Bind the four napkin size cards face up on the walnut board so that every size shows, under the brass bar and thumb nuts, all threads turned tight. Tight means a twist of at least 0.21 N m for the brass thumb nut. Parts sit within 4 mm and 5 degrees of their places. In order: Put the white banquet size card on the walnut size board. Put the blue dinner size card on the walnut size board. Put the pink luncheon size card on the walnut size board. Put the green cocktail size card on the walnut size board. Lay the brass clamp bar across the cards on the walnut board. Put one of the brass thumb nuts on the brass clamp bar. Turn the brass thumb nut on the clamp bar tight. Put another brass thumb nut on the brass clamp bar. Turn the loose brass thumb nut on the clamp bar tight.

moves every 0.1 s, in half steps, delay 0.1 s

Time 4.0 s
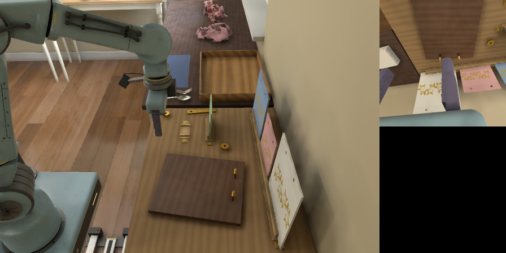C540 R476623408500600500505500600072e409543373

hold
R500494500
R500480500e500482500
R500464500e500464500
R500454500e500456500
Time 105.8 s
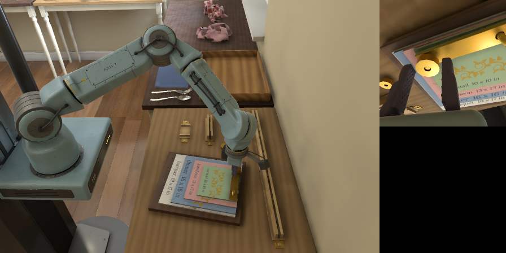C540 R530688410500600501472501404039e476596455

R517500502499388501500
R517500505501386501500
R514500508501388501500e503482465
R513500512500390500500
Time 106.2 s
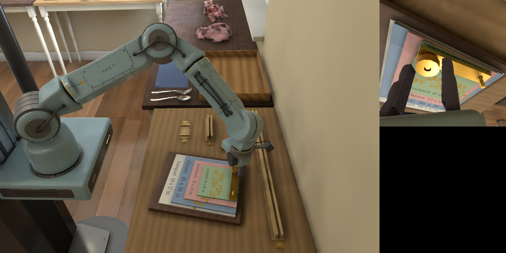C540 R534688410500600501555501416039e477590446

R509500517500388500500
R506500517500390500500
R502500518500388503500
R499500518500388503500
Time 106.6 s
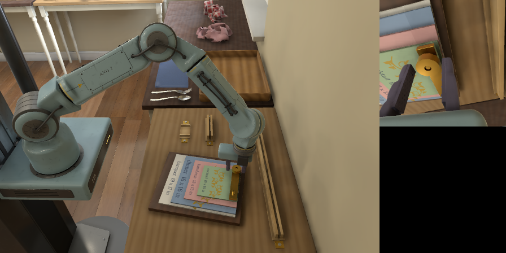C540 R536688414500600501600500497039e477585437

R495500514500390500500
R489500514500390500500
R488500513500388500500
R486502512501388501500
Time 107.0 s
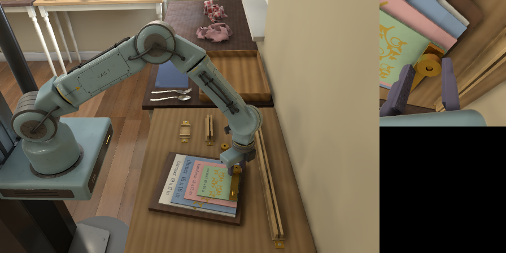C540 R535688417500600500575500566039e476582431

R483502506501390501500
R483500503500390500500
R482500499500390500500
R481500496500390500500
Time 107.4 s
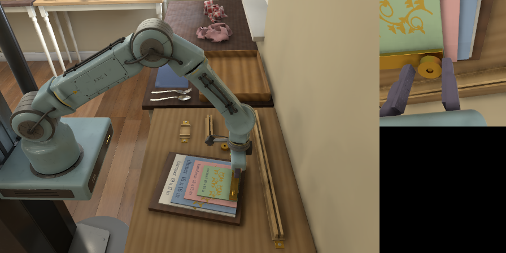C540 R531688419500600501499499600039e475578422

R483502492500388500500
R486500489500390500500
R488500486500390500500
R491500483500388500500
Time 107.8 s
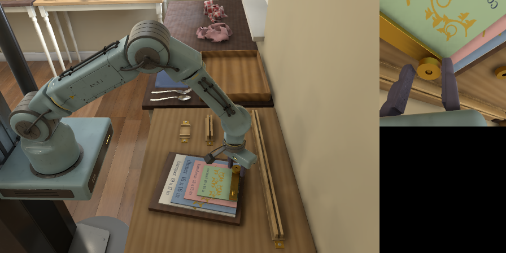C540 R528688417500600501424500565039e474576411

R495502482501388501500
R499502483501388501500
R502500483500390500500
R504500484500392500500
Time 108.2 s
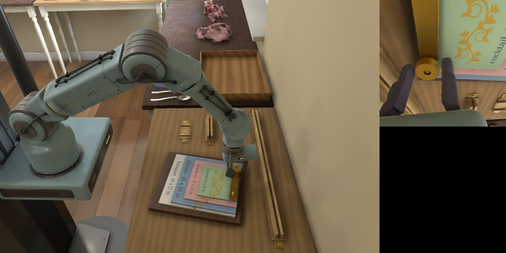C540 R527688414500600501401500485039e473577400

R508502486501396501500
R512502487501398501500
R512500490500404500500
R514500494500410500500
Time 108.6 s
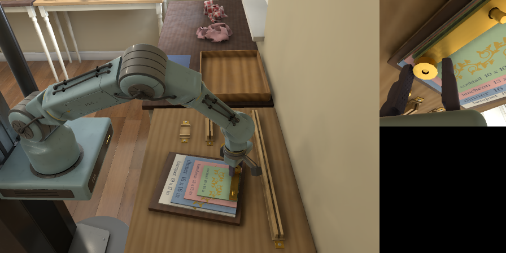C540 R528688411500600501442500418039e473581390

R511500500500430500500
R507502504500452500461
R504500507500472500500
R502500504501488501500
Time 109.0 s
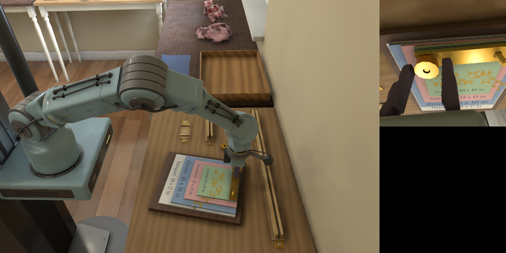C540 R531688410500600500493500400039e473584387

R500500503501496501500
hold
hold
hold
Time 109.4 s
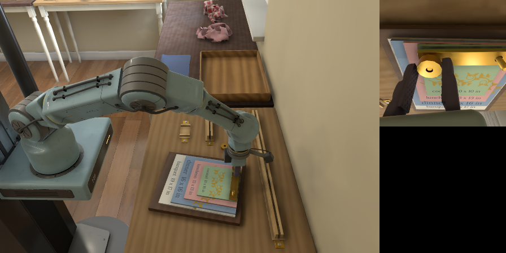C540 R531688411499600501499501400029e473585386

hold
hold
R496502499499534499500
R493502499499568499500
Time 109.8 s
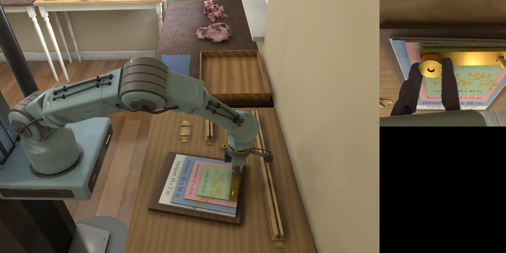C540 R531687411499600501499501400027e473585386

R492504500500590500500
R490502502499600499500
R492502503497606500500
R492502506499608501500
